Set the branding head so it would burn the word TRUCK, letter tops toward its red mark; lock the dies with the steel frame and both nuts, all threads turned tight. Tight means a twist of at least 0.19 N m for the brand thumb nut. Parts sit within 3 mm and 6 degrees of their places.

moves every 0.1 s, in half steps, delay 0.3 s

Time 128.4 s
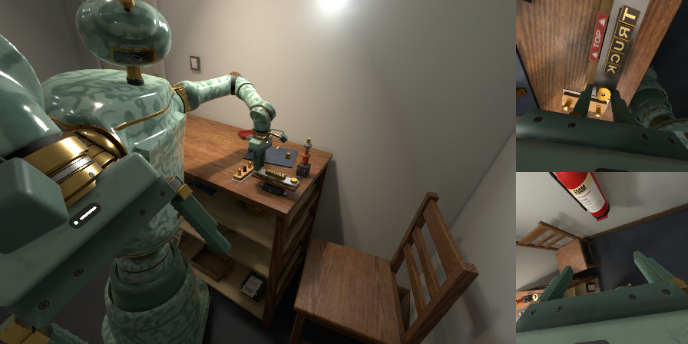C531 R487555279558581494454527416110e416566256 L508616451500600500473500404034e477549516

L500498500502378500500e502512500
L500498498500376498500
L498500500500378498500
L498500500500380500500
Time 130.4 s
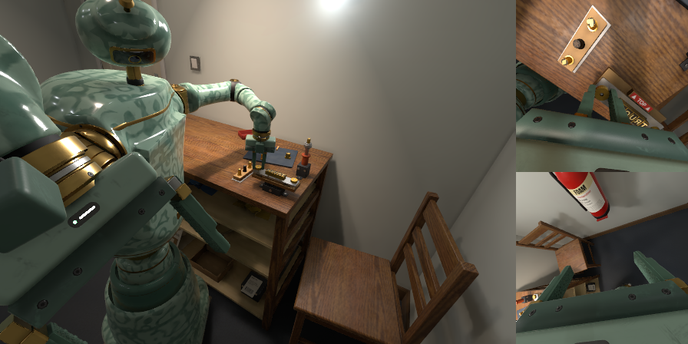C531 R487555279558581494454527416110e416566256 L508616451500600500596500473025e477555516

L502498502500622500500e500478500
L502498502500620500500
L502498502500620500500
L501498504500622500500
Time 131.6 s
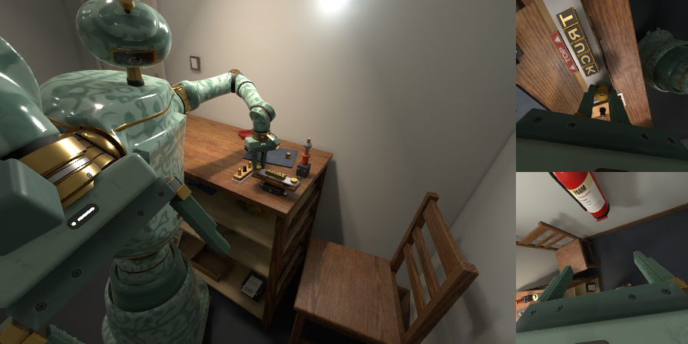C531 R487555279558581494454527416110e416566256 L508616451500600500402500479025e478545515

L505498505502622498500
L505498505502620498500e503478495
L505498505500622498500
L505498505500622498500
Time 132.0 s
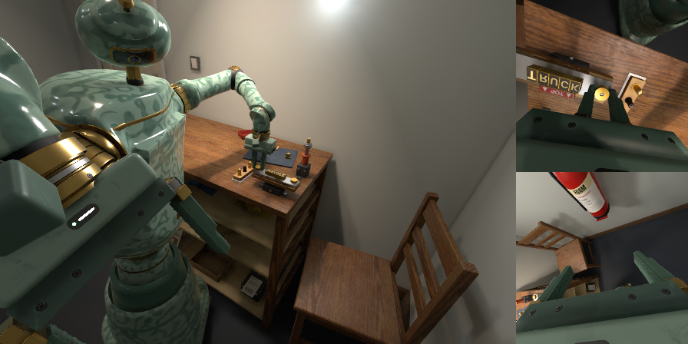C531 R487555279558581494454527416110e416566256 L508616451500600499422500562025e478542514

L505498505502620498500
L505498505502614498500
L505498505500580498500
L505498503500536498510
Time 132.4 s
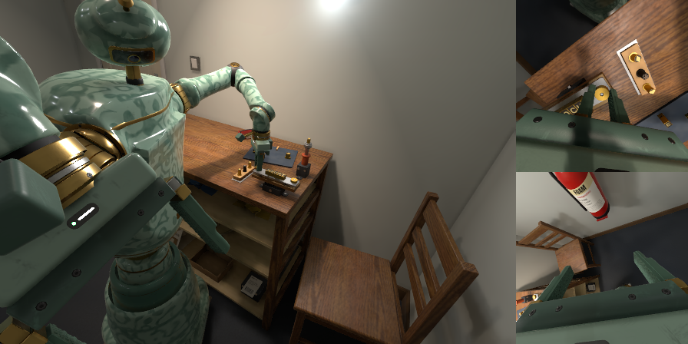C531 R487555279558581494454527416110e416566257 L508616451500600499499501600025e478538513

L505498503502468498508e502498498
L503498504502410500500
L500500500500384500500
L500500500500380498500
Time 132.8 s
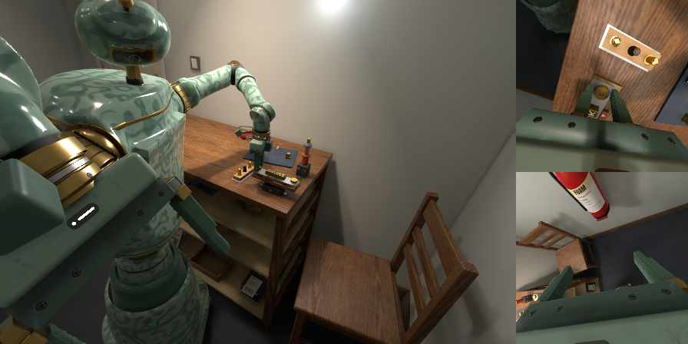C531 R488555279558581494454527416110e416566257 L508616451500600500524500597033e478537513

L500500500500378498500e501510504
L500500500500376500500
L498498500500378500500
L498498500500376500500
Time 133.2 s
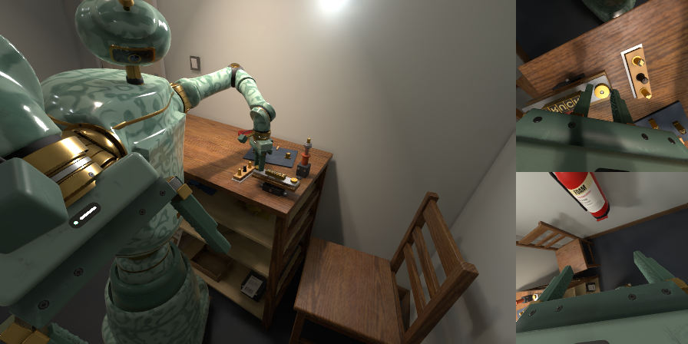C531 R487555279558581494454527416110e416566257 L508616451501600500441501581033e478540514

L498500500500378498500
L500500500500378498500
L500500500500376500500e500512502
L500500500500378500500
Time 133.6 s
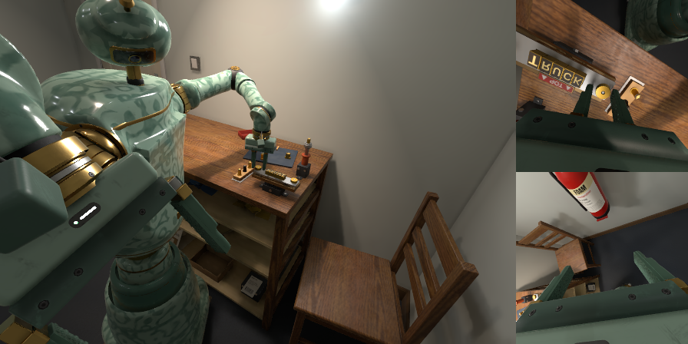C531 R487555279558581494454527416110e416566257 L508616451501600500400501505033e478544515

L498498500500376500500
L498500500500378500500
L498500500502376500500
L500500500502378500500
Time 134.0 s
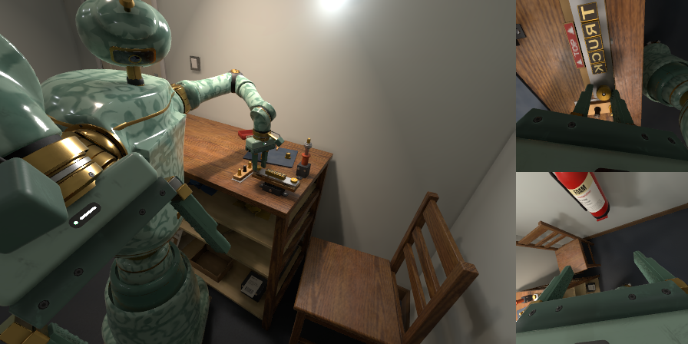C531 R487555279558581494454527416110e416566257 L508616451500600500434500425033e477547515

L500500500500378498500e496510503
L498500500500376498500
L498498498500378500500
L500500500500380500500
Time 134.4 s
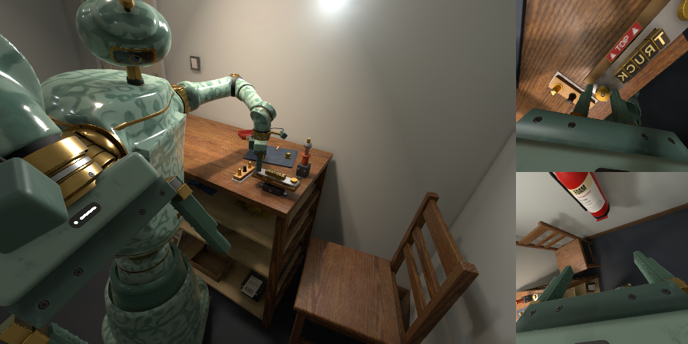C531 R487555279558581494454527416110e416566257 L508616451500600500506500400033e477550516

L500500500502378500500
L498500500502378500500
L498500498500378500500
L500500500500376500500e498514502
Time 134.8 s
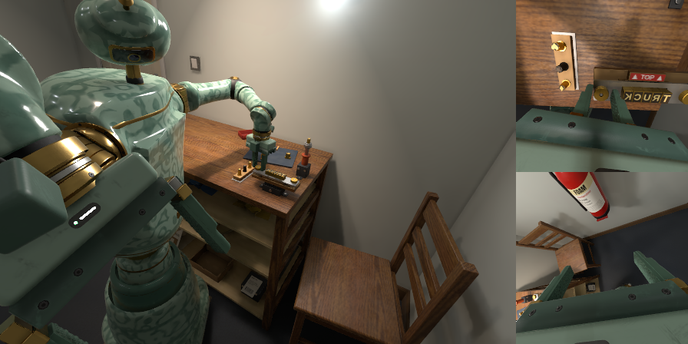C531 R487555279558581494454527416110e415566257 L508616451500600500582500443033e477553516

L500500500500378500500
L500498500500386500500
L498498500500428500500
L498500500500472500500
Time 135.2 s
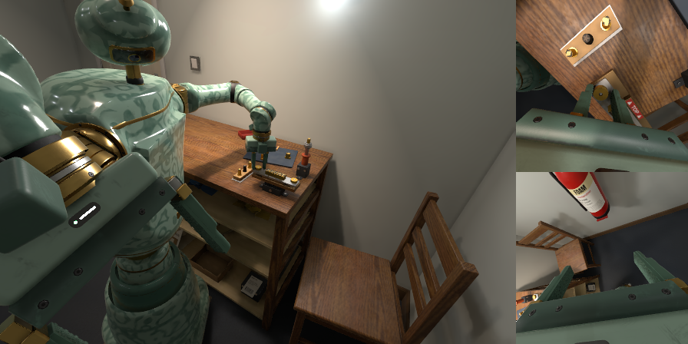C531 R487555279558581494454527416110e416566257 L508616451500600500592500539033e477558516

hold
hold
L500498500500550500467
L500498500500598500500
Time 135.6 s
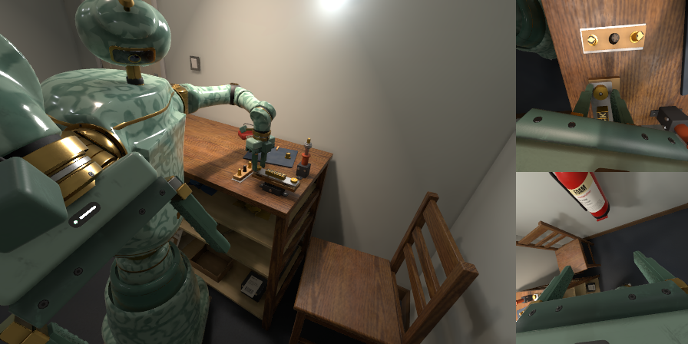C531 R487555279558581494454527416110e416566257 L508616451500600500575500566033e476559517

L504498501500618498500e502476500
L502498502500620498500
L502498502500622498500
L502498502500622500500
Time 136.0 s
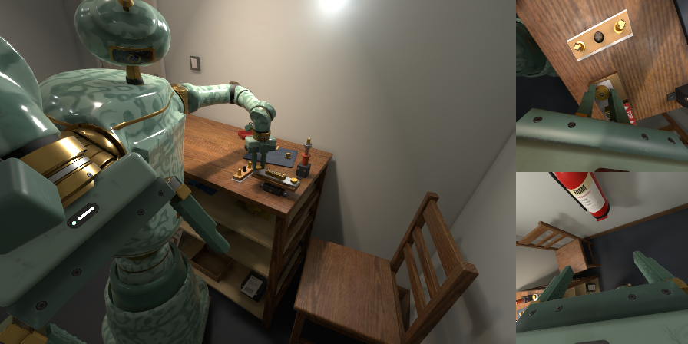C531 R487555279558581494454527416110e416566257 L508616451500600500599501517025e477557516

L502498502500622500500
L502498502500622500500e502478498
L502498502500622500500
L502498502500622500500
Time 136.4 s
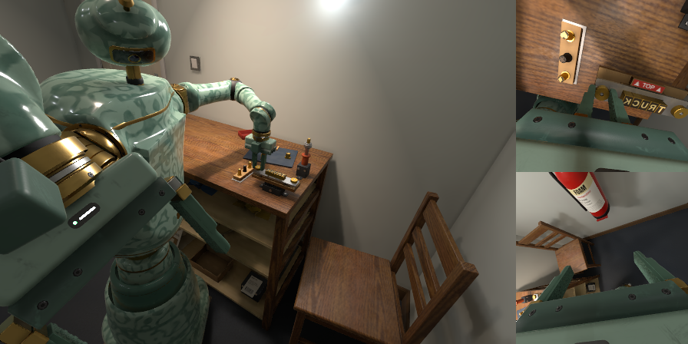C531 R487555279558581494454527416110e416566257 L508616451500600500575500434025e477554516

L503498504500620500500
L503498504500622500500
L503498504500622500500e500476498
L503498504500622500500
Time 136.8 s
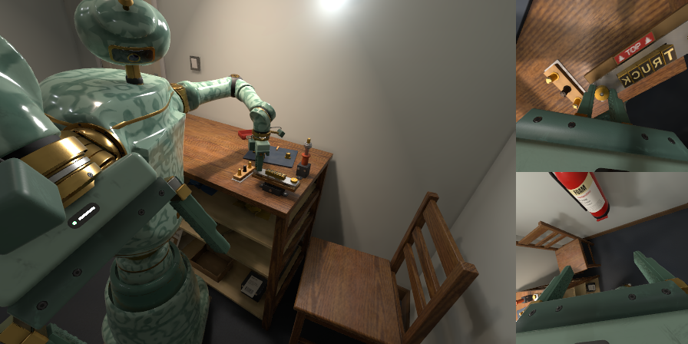C531 R487555279558581494454527416110e416566257 L508616451500600501497501400025e478550515

L503498504500620500500
L503498504500622500500
L503498505500622500500
L503498505500624500500
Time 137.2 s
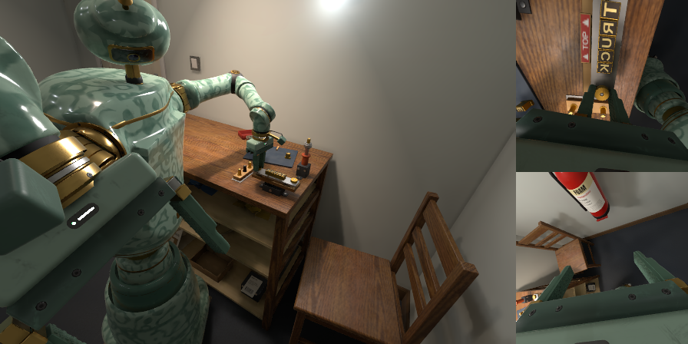C531 R487555278558581494454527416110e415566257 L508616451501600500421501439025e478546515

L503498505500620500500
L503498505500620500500e501476496
L505498505502622500500
L505498505502622500500
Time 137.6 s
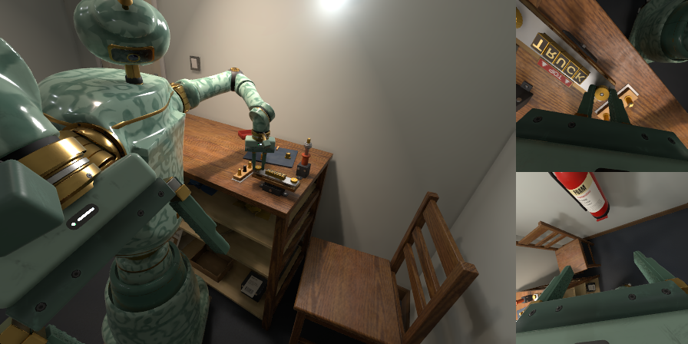C531 R487555278558581494454527416110e415566257 L508616451501600499403501522025e478543515

L505498505502624500500
L505498505500622498500
L505498505500622498500
L505498505502614498500
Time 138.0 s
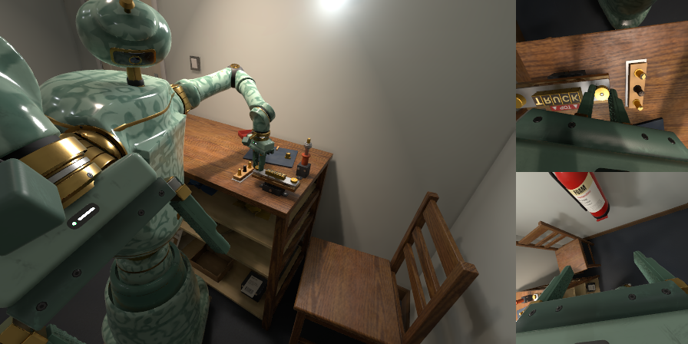C531 R487555279558581494454527416110e416566256 L508616451500600499446501584025e478540514

L505498503502582498500
L505498503502538498510
L505498503502470498508e502498498
L505498503502414498500
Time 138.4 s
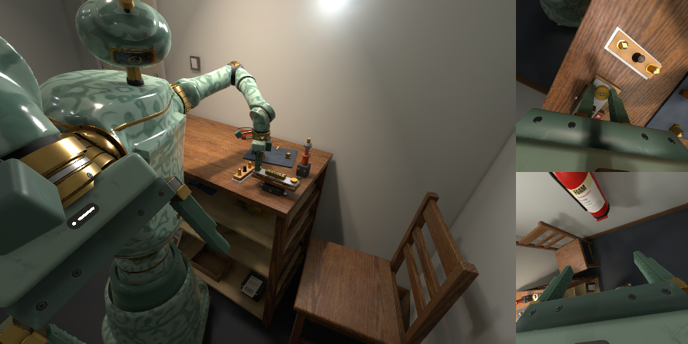C531 R487555279558581494454527416110e416566256 L508617451500600499530501595025e478537513

L505498503502386498500
L505498503502380498500
L500500502500380500500e499510504
L500500500500382498500
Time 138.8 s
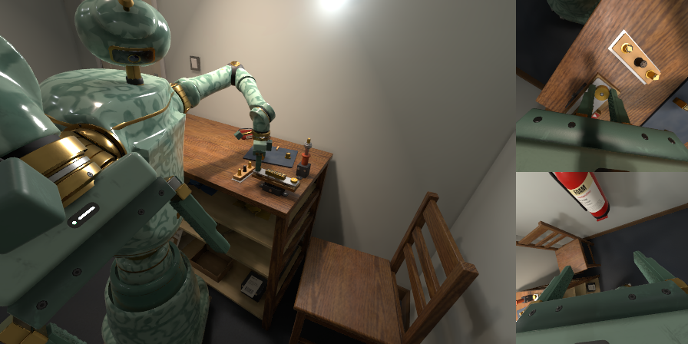C531 R487555279558581494454527416110e416566257 L508616451500600500495500600027e478538513

L500498500500380498500
L498498500500380500500
L498500500500380500500
L500500500500378500500
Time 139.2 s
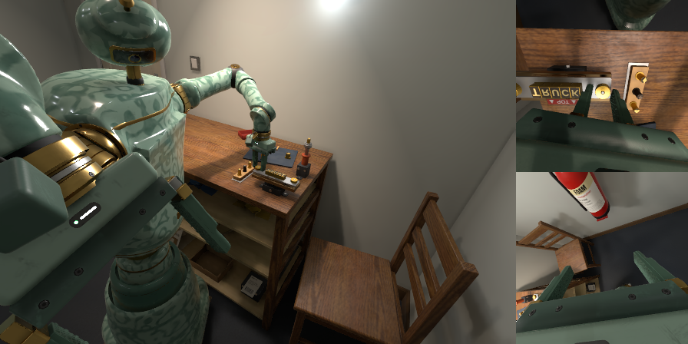C531 R487555279558581494454527416110e416566257 L508616451501600500414501551033e478541514

L500500500500380500500e500512502
L500500502500382500500
L498498500502382498500
L498500500502380500500
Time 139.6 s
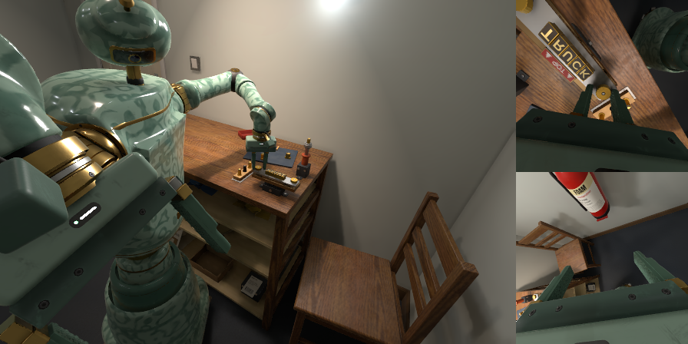C531 R487555279558581494454527416110e416566257 L508616451500600500406500466033e478545515

L500500500500380500500
L500500500500382498500e498512502
L498500500500380498500
L498498500500382500500
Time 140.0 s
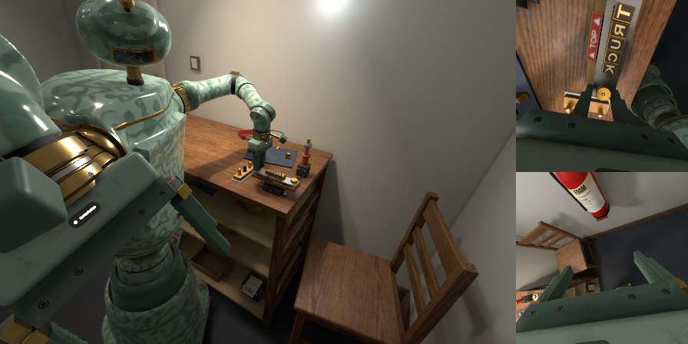C531 R487555279558581494454527416110e416566256 L508616451500600500465500406033e478549515

L498500500500382500500
L500500500500380500500
L500500498500380500500
L500500500500382500500e500510500
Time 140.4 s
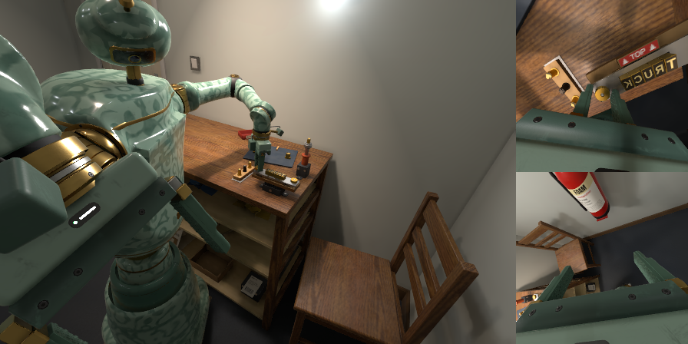C531 R487555279558581494454527416110e416566257 L508616451500600500549500413033e477552516

L500500500502382500500
L500498500500380500500
L498498498500382500500
L498500500500390500500
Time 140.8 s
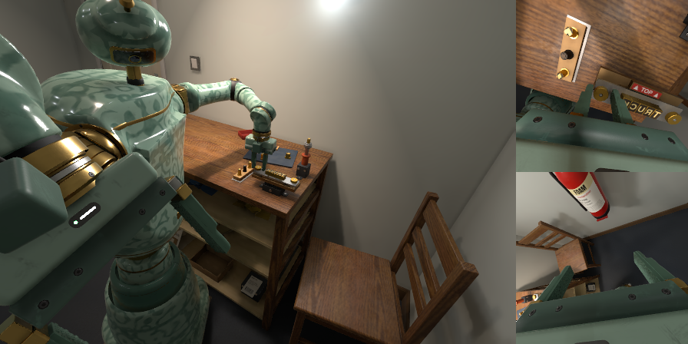C531 R487555279558581494454527416110e416566256 L508616451500600500598500483033e477555516

L498500500500430500500
L500500500500474500500
hold
L500500500500500500500
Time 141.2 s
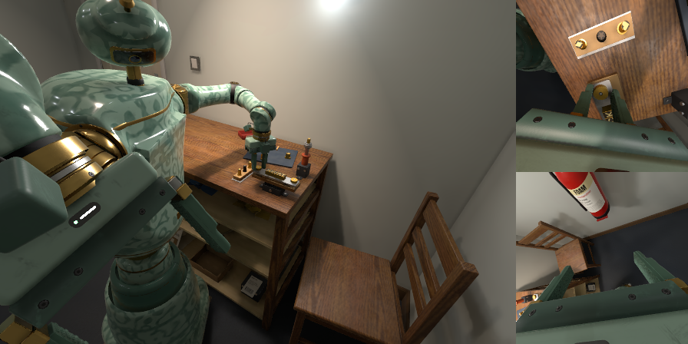C531 R487555279558581494454527416110e416566256 L508616451500600500585500553033e476559517

L498500500500508500467
L498500500500550500500
L502498502500596498500e502480498
L502498502500618500500
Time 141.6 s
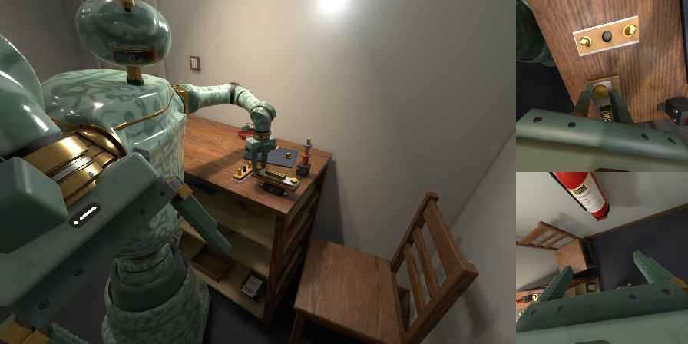C531 R487555279558581494454527416110e416566256 L508616451500600499585501553026e477559517

L502498502500624500500
L502498502500622500500
L502498502500624500500
L502498502500624500500e504476497
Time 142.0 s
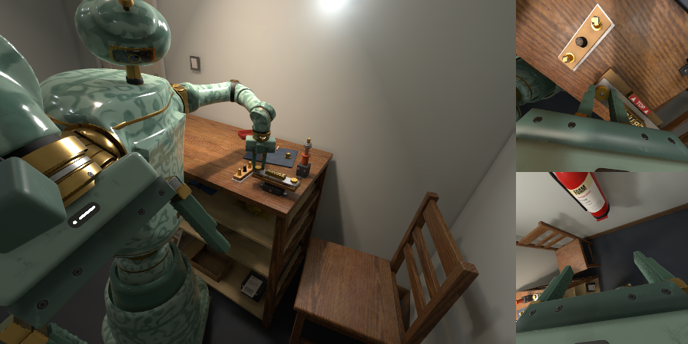C531 R487555279558581494454527416110e416566257 L508616451500600500598500479025e477555516

L502498502500624500500
L503498504500624500500
L503498504500624500500
L503498504500622500500
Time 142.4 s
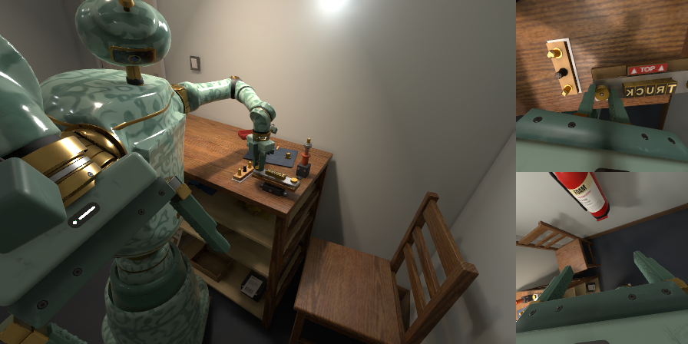C531 R487555279558581494454527416110e416566256 L508617451500600500545500411025e478551516

L503498504500624500500
L503498504500624500500e498480500
L503498504498622500500
L503498504500622500500
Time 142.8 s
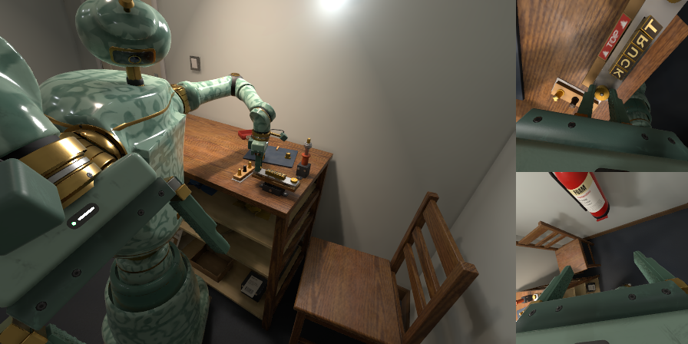C531 R487555279558581494454527416110e416566256 L508617451500600501457501410025e478548515

L503498504500620500500e500480498
L503498505500596500500
L503498505500568500500
L503498505500554500500
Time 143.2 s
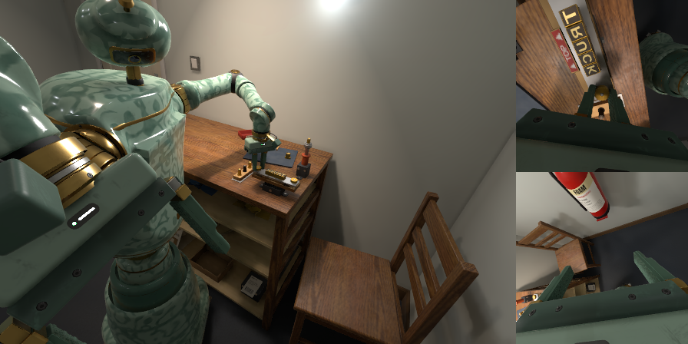C531 R487555279558581494454527416110e416566256 L508617451500600500403500475025e478545515

L503498505500550500500
L505498505502550498500
L505498505502550498500
L505498505502550498500
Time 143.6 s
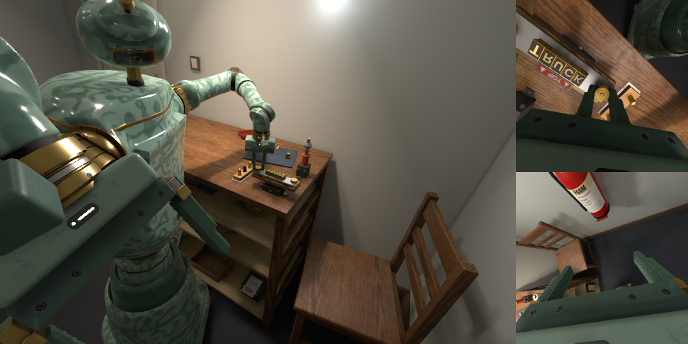C531 R487555278558581494454527416110e416566256 L508617451500600499401500515025e478544515

L505498505502550498500e500486498
L505498505502550498500
L500500502500500500500
hold
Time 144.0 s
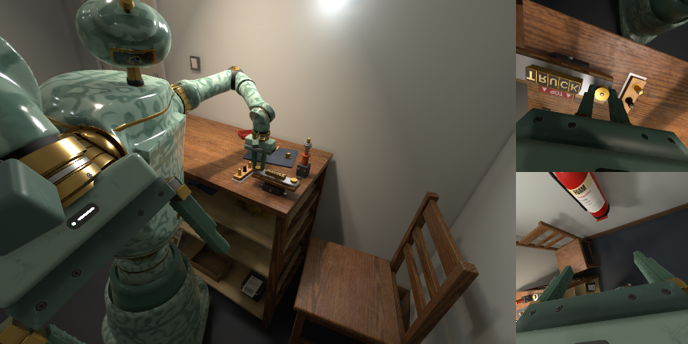C531 R487555279558581494454527416110e416566256 L508617451500600499415501552025e478542514

hold
hold
hold
L500500500500502500500
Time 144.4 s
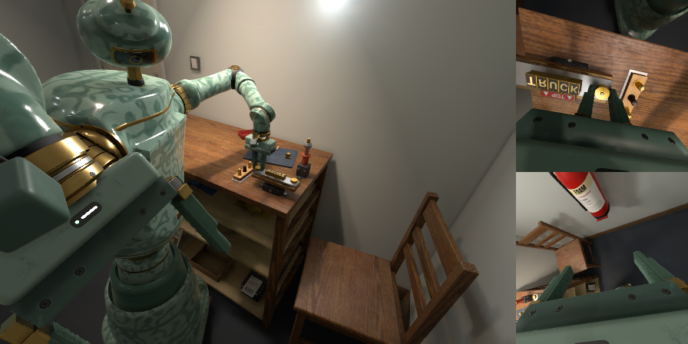C531 R487555279558581494454527416110e416566257 L508617451500600499415500552025e478542514

L500500500500510500500
L500500500500520500500
L500500500500518500500
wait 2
L498500500500502500511
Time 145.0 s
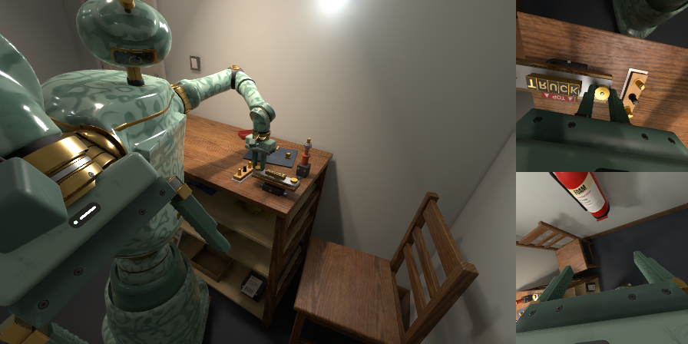C531 R487555279558581494454527416110e416566256 L508617451500600499419500559025e478541514

hold
hold
hold
L500496500
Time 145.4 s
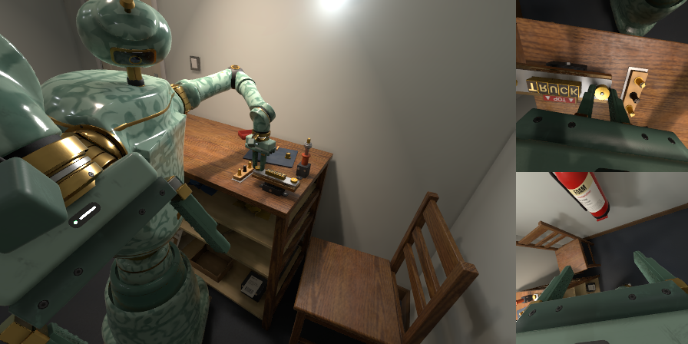C531 R487555279558581494454527416110e416566256 L508617451500600499420500560036e478541514

L500482500
L500466500
L500450498500500500503
L500438498500500500510
L500424500
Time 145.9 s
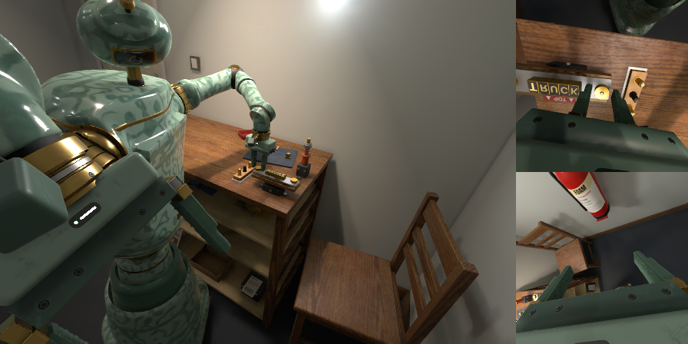C531 R487555279558581494454527416110e416566256 L508614451500600499421500561036e477540514

L500414500500500500504
L498428500
L500452500
L500478500
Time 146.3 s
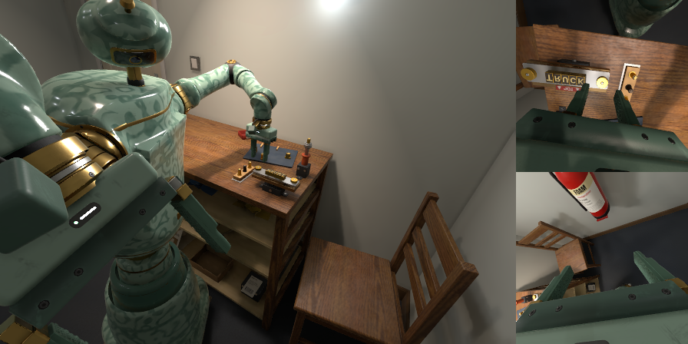C531 R487555279558581494454527416110e416566256 L508600451500600499421501561050e474534515

hold
hold
hold
hold
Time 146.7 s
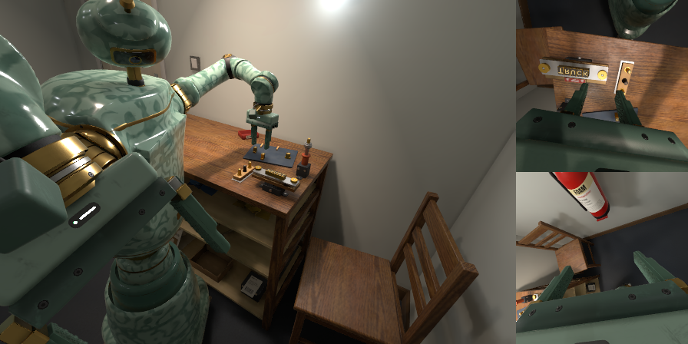C531 R487555279558581494454527416110e416566256 L508592451500600499421501561050e473531514

hold
hold
hold
hold
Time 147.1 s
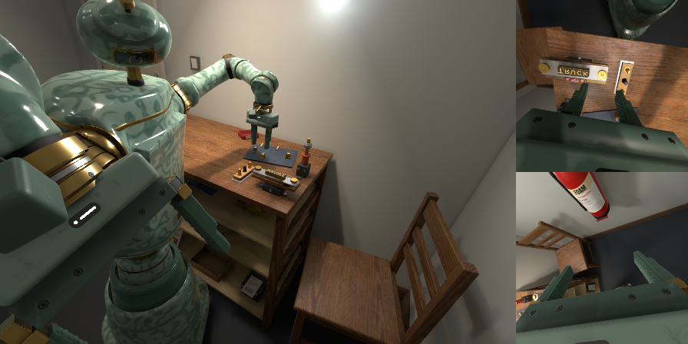C531 R487555279558581494454527416110e416566256 L508592451500600500421500561050e473531514

hold
hold
hold
hold
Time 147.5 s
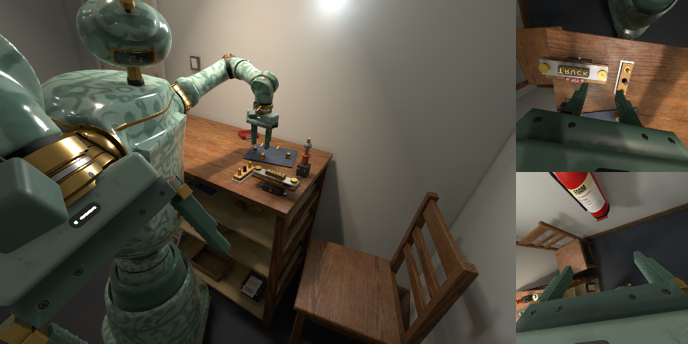C531 R487555279558581494454527416110e416566256 L508592451500600500421500561050e473531514

done
